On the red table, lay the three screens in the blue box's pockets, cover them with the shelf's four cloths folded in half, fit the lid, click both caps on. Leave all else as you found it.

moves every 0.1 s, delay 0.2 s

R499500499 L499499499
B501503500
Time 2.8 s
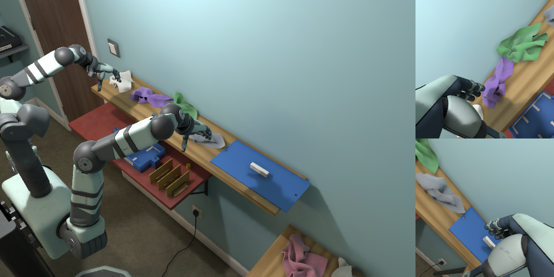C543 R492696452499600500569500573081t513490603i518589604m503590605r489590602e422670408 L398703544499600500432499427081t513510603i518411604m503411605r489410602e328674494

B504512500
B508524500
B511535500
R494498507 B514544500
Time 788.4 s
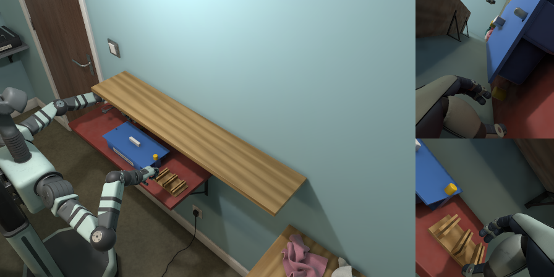C543 R439802499519596522563471572046t512510605i520569605m505568605r492534555e410773405 L393821624541591493426538556042t513488604i520433605m505433605r492466556e307774594

L510500491501500502500
L510501491502500503500
L509500491502500503500
L509500490502500503500
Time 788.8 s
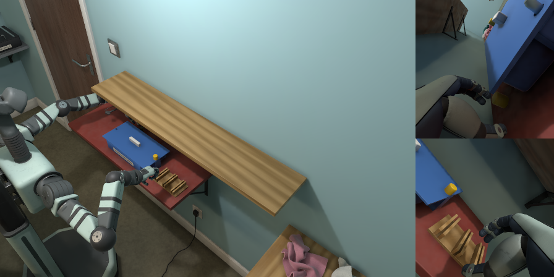C543 R439802499519596522563471572046t512510605i520569605m505568605r492534555e410773405 L399822621538592494425535556042t513488604i520433605m505433605r492466556e311773592

L508501491502500503500
L507501493502500503500
L505501494502500503500
L503502495503500504500
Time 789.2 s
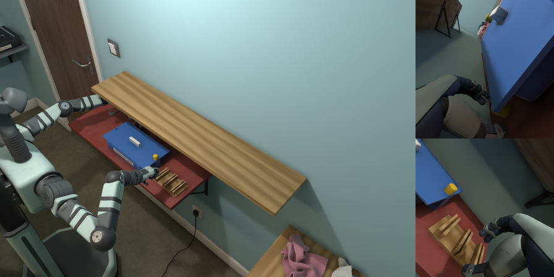C543 R439802499519596522563471572046t512510605i520569605m505568605r492534555e410773405 L403823617533594497423529557042t513488604i520433605m505433605r492466556e315772589

L502503496504500505500
L501503497504500505500
L500502497503500504500
L499501498502500503500
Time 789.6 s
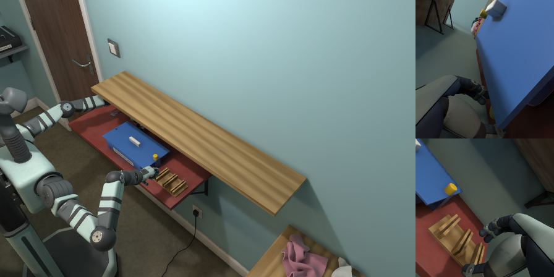C543 R439802499519596522563471572046t512510605i520569605m505568605r492534555e410773405 L405824616527596501422522558042t513488604i520433605m505433605r492466556e319771587

L499501498502500502500
L499501499
L498500499501500501500
hold
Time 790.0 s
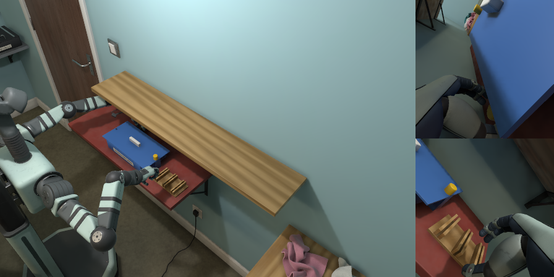C543 R439802499519596522563471572046t512510605i520569605m505568605r492534555e410773405 L406825615522597504421515559042t513488604i520433605m505433605r492466556e321770585

hold
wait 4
L497499499
hold
hold
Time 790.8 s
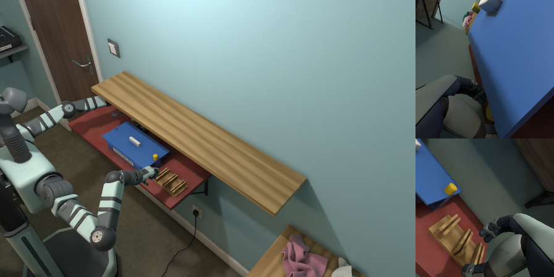C543 R439802499519596522563471572046t512510605i520569605m505568605r492534555e410773405 L406825615521598505421514559042t513488604i520433605m505433605r492466556e322770585

hold
Lt500497500i500503500m500503500
Lt500496500i500502500m500502500r500500499
L498501499501500502500t501485498i499507499m500507499r500500498
L498502499502500503500t500499500i500502500m500502500r500499500
L499502498503500503500t500493499i500504500m500504500r500499500
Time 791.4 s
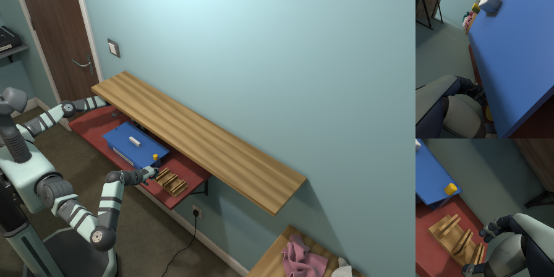C543 R439802499519596522563471572046t512510605i520569605m505568605r492534555e410773405 L406825615521598505421514559039t513486604i520435605m505435605r492466556e321770585

L499501498503501502500t499506501i501499501m500499501r500500501
L498501499502501502500
hold
hold
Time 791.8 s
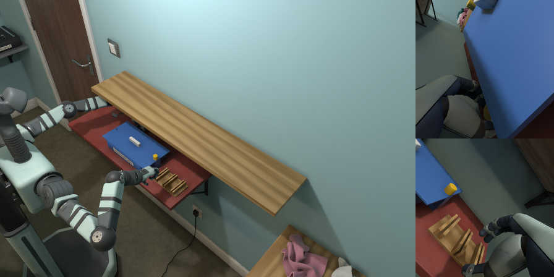C543 R439802499519596522563471572046t512510605i520569605m505568605r492534555e410773405 L406826615517598509421508560028t513479604i520438605m505438605r492466555e323769584

hold
Lt500495500i500505500m500504500
Lt500494500i500507500m500505500
Lt500494500m500506500
Lt500495500i500507500m500506500
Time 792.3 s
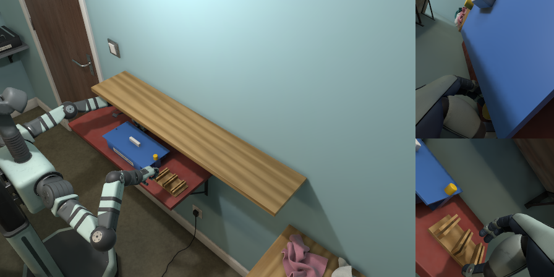C543 R439802499519596522563471572046t512510605i520569605m505568605r492534555e410773405 L406827615516598509421507560033t512484605i520438606m505438606r492466556e324770583

Lt500495500i500507500m500506500
Li500507500m500506500
Lt500499499i499503499m500501499
Lt502486496i498508497m500505497r500500499
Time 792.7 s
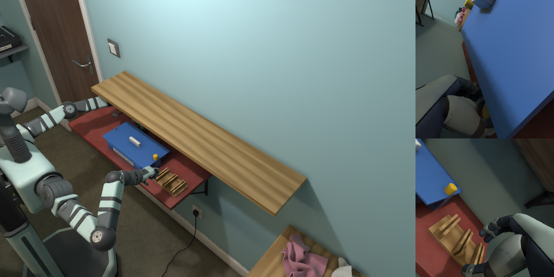C543 R439802499519596522563471572046t512510605i520569605m505568605r492534555e410773405 L406827615516598509421507560020t512478605i521446606m505445606r492466556e324770583

Lt503473490i497513495m500510495r500500497
Lt505466484i497517493m499515493
Lt504467485
Li497519492r500500498
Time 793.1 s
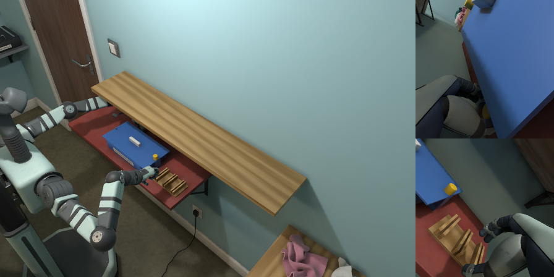C543 R439802499519596522563471572046t512510605i520569605m505568605r492534555e410773405 L406827615516598509421507560016t512477604i520448606m505447605r492466554e324770583

Lt503476490i498516494m501511495r500500498
Lt503478492i498514495m501510496r500500498
Lr500500498
Lr500500498
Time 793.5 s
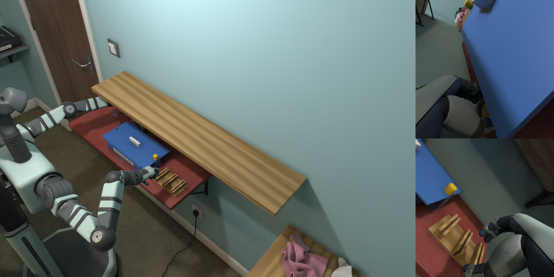C543 R439802499519596522563471572046t512510605i520569605m505568605r492534555e410773405 L406827615516598509421507560015t512475604i520448606m504448605r492466552e324770583

hold
Lr500499498
hold
hold
hold
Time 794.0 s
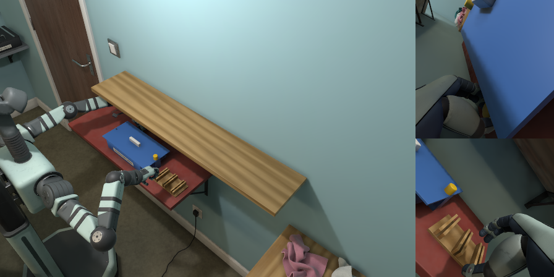C543 R439802499519596522563471572046t512510605i520569605m505568605r492534555e410773405 L406827615516598509421507560015t512476604i521448606m505447605r492465548e324770583

L498498499499499499500t504477492r500499499
L497497499498499497500
L496496501497500496500
L495495502496500495500
L494496503496500494500
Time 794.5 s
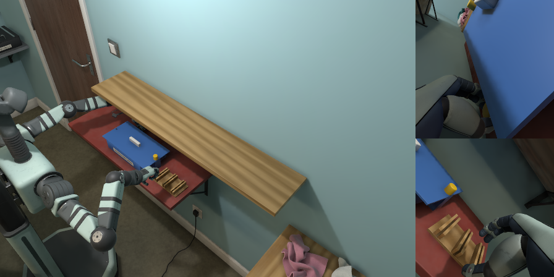C543 R439802499519596522563471572046t512510605i520569605m505568605r492534555e410773405 L406826615518598507420510559015t512476604i521448606m505447605r492464547e322769584

L491495504496500494500
L489495505496500494500
L488495508496499494500
L487496508496499494500
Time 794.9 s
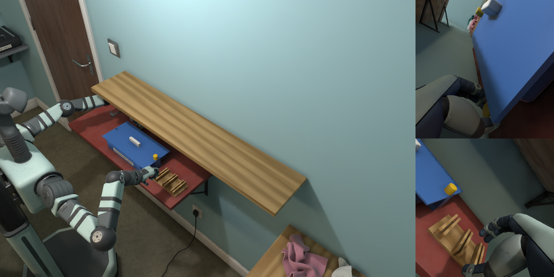C543 R439802499519596522563471572046t512510605i520569605m505568605r492534555e410773405 L403824617526596501422521559015t512476604i521448606m505447605r492464547e318770587

L486496509497500494500
L485497509497500495500
L484497509497500496500
L484497509498499496500
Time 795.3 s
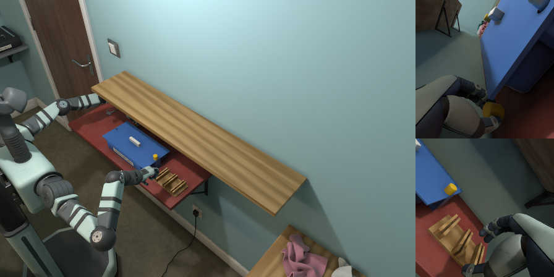C543 R439802499519596522563471572046t512510605i520569605m505568605r492534555e410773405 L399823620535594497424530557015t512476604i521448606m505447605r492464547e312771591

L484497509499498497500
L483497509499498498500
L482497510499498499500
L482497509500497499500
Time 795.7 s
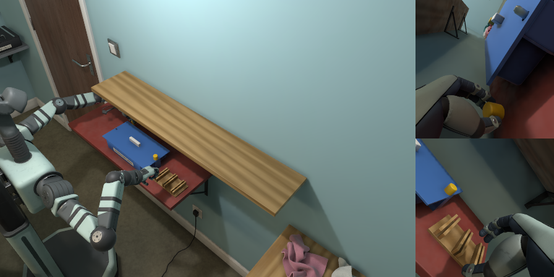C543 R439802499519596522563471572046t512510605i520569605m505568605r492534555e410773405 L392822625540592495424536554015t512476604i521448606m505447605r492464547e306771594

L483496506500496499500
L484495504500494500500
L485495502500491501500
L485494499500490501500e474482504
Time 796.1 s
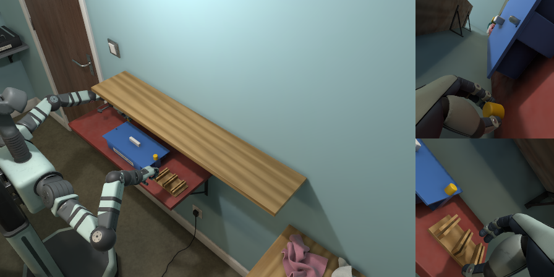C543 R439802499519596522563471572046t512510605i520569605m505568605r492534555e410773405 L385821628541591497422537550015t512476604i521448606m505447605r492464547e298768597

L485493497500489501500e473481502
L486493496500488501500t505473489i497516494m499511495
L486493496500487501500t505471487i496517493m499513494
L486493496501488501500t505468485i496519492m499514493
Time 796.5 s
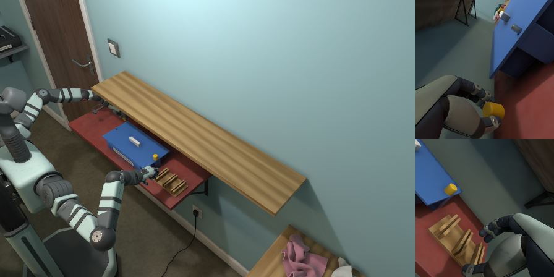C543 R438801499519596522563471572046t512510605i520569605m505568605r492534555e410773405 L379818628539592503414536537015t512476604i521448606m505448605r492464547e287760598

L487493496501488501500
L487493496500488501500
L487493496500488501500m501513494
L488493495500487502500t504472487i496518492m501510496
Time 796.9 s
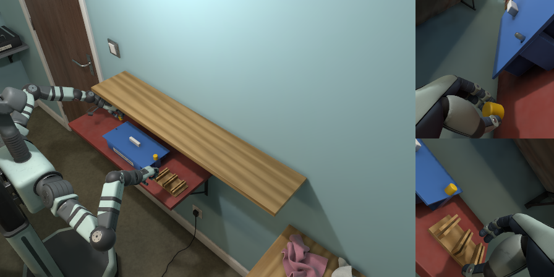C543 R438802499519596522563471572046t512510605i520569605m505568605r492534555e410773405 L373816627537592511408534520014t513475604i520448606m503449604r492464547e277752597

L490492493500488502500t503475489i497517493m501508496
L492492491499488503500t503476491m501508497
L494493489499488503500t503474489i498519493m501510496
L497492487499488504500t502478492i496516494m500508497
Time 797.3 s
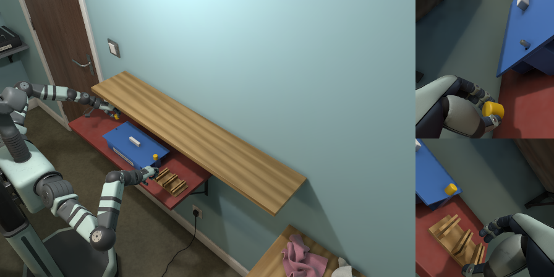C543 R438802499519596522563471572046t512510605i520569605m505568605r492534555e410773405 L369813624531593518405532502014t513475604i520447606m504449605r492464547e270748596

L498492486498488504500
L498492485498488504500i496515494m499509496
L498492486499488504500
L498492486499489504500
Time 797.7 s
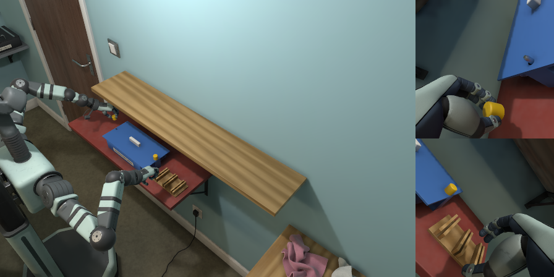C543 R439802499519596522563471572046t512510605i520569605m505568605r492534555e410773405 L367810619522595521405526483015t512475604i521448606m505448605r492464547e269742593

L498492486499489504500
L498492486499488504500
L499493487499489504500
L501495486498490504500
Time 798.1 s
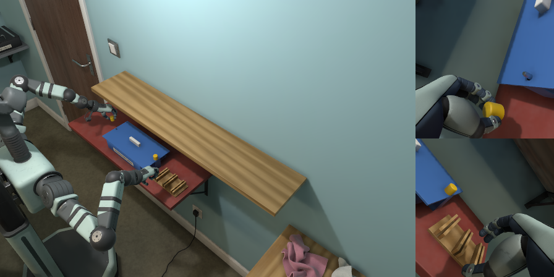C543 R439802499519596522563471572046t512510605i520569605m505568605r492534555e410773405 L366806613513597522408520467015t512475604i521448606m505448605r492464547e273734590

L504496486498490503500
L506498486498491503500
L507499486499492503500
L508500487499492503500
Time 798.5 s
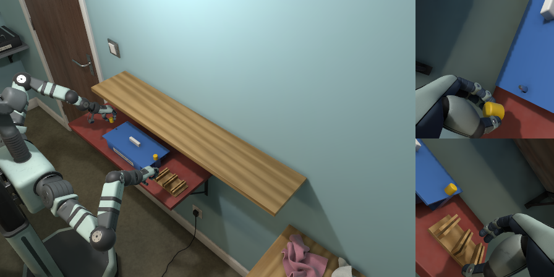C543 R439802499519596522563471572046t512510605i520569605m505568605r492534555e410773405 L367804607505598521413515452015t512475604i521448606m505448605r492464547e281728585

L508500488498492502500
L507500488498493502500e520499492
L506500488499494502500
L506500490499494501500t504477491i496515494
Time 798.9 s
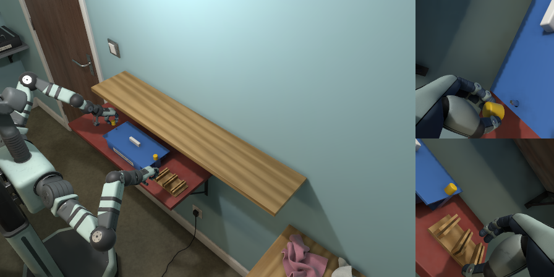C543 R439802499519596522563471572046t512510605i520569605m505568605r492534555e410773405 L371804602498598519419510442015t512475604i521448606m505448605r492464547e292724580

L504499492499495501500
L502500495
L500499498500499501500
L499499499
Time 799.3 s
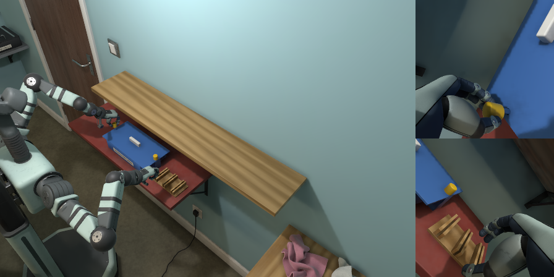C543 R439802499519596522563471572046t512510605i520569605m505568605r492534555e410773405 L374804598495598518424508435015t512475604i520448606m504448605r492464547e299723577

hold
L499500500
hold
hold
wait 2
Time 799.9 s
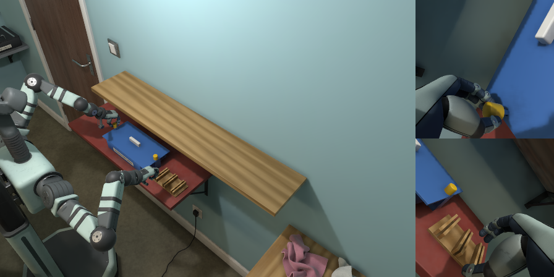C543 R439802499519596522563471572046t512510605i520569605m505568605r492534555e410773405 L374805598494598518424507435015t512475604i520448606m504448605r492464547e300723576

hold
L499500501
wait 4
L499500500503500500500
L500501500504500500500
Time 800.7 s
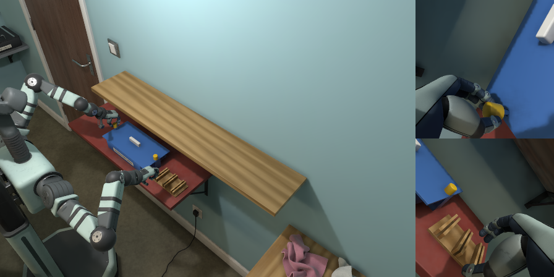C543 R439802499519596522563471572046t512510605i520569605m505568605r492534555e410773405 L374805598494598518424507435015t512475604i520448606m504448605r492464547e300723576

L501502500505500500500
L500503500
L499503500t502477491
L498502501
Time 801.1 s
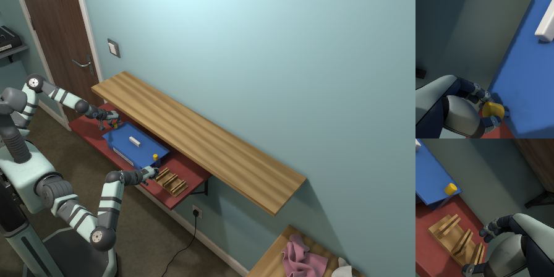C543 R439802499519596522563471572046t512510605i520569605m505568605r492534555e410773405 L375806598493597524424511436015t512475604i520448606m504448605r492464547e302723574

L498502500
L499502500
L499502500
L499502500
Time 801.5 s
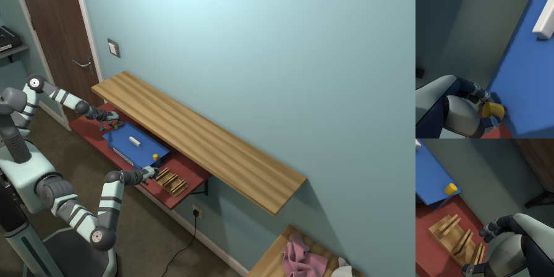C543 R439802499519596522562471572046t512510605i520569605m505568605r492534555e410773405 L374807598494597524424511436015t512475604i520448606m504448605r492464547e303724575

L499502499
L499502499
L498503500
L498503500
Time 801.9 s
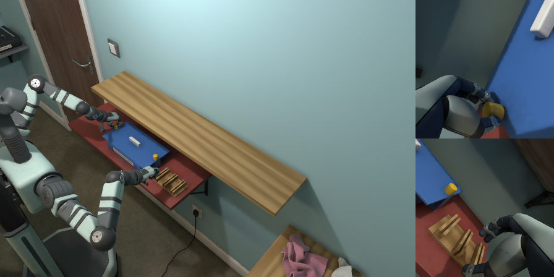C543 R439802499519596522563471572046t512510605i520569605m505568605r492534555e410773405 L375808598493597524424511436015t512475604i520448606m504448605r492464547e304724575

L499502500
L499502500
L499502500
hold
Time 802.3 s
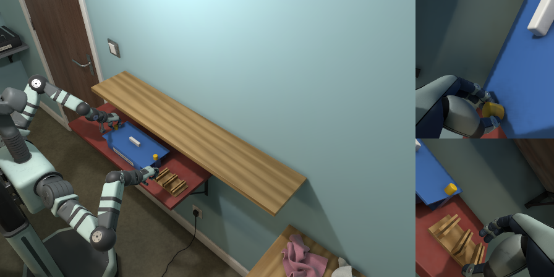C543 R439802499519596522563471572046t512510605i520569605m505568605r492534555e410773405 L375809598494597524424511436015t512475604i520448606m504448605r492464547e304725575

L498501500
L498502500
hold
Lt503476491i497517494
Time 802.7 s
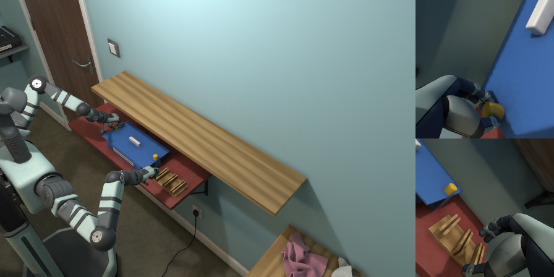C543 R439802499519596522563471572046t512510605i520569605m505568605r492534555e410773405 L375810598494597524424511436015t511475604i520448606m504448605r492464547e304725575

L499502500t504473489i497518493m500511495
Lt504470487i497520492m500512495
Lt505469486i497520491m500513494
hold
hold
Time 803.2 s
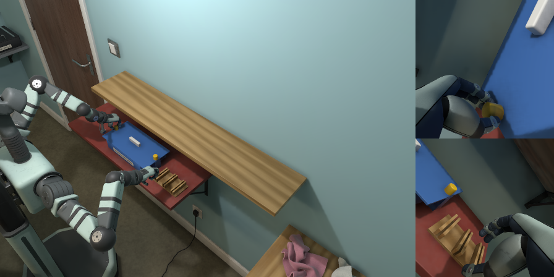C543 R439802499519596522563471572046t512510605i520569605m505568605r492534555e410773405 L375810598494597524424511436015t511475604i519448606m504448605r492464547e305725575

L498502501501500500500
hold
L498503501t502468485
L498504501
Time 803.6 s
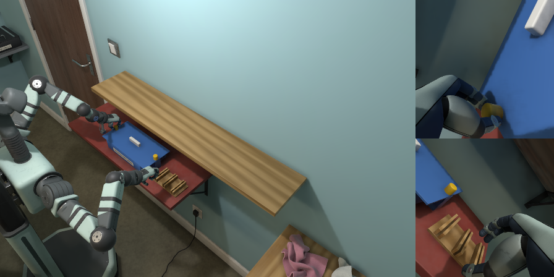C543 R439802498519596522563471572046t512510605i520569605m505568605r492534555e410773405 L375810598494597524424511436015t513476604i513448605m503449605r492464547e305725575

hold
L498504501t501469485i503521491
L498505501
hold
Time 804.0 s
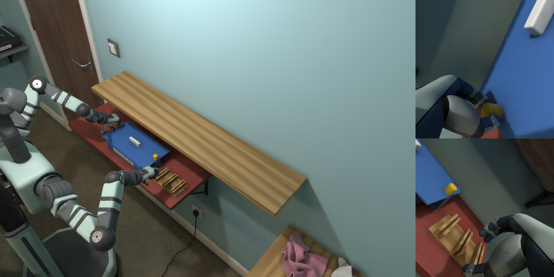C543 R439802498519596522562471572046t512510605i520569605m505568605r492534555e410773405 L375810598494597524424512436015t512475604i514447605m503449605r492464547e305725575

L497505501
L497505501
L497506501t501470487i503522491
hold
